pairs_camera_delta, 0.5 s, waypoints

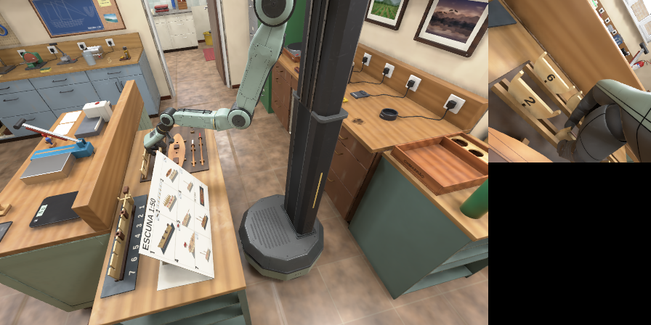R -456 -50 1187, 2 53 85, -98 18 -10, 8, tips 19 37 148, 21 75 150, 8 53 90, -13 48 80. Base. Camera 796, -7 -73 -68

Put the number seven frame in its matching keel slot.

position x=+0 y=+0 z=+0 rotation rx=+0.0 ry=-0.1 rz=+0.1 grip=-8 thumb thumb_x=+0 thumb_y=+5 thumb_z=+0 index index_x=+0 index_y=-5 index_z=+0 middle middle_x=+0 middle_y=+0 middle_z=+0 ring ring_x=+0 ring_y=+0 ring_z=-1 | base forward=+0 left=+0 turn_left=+0.0
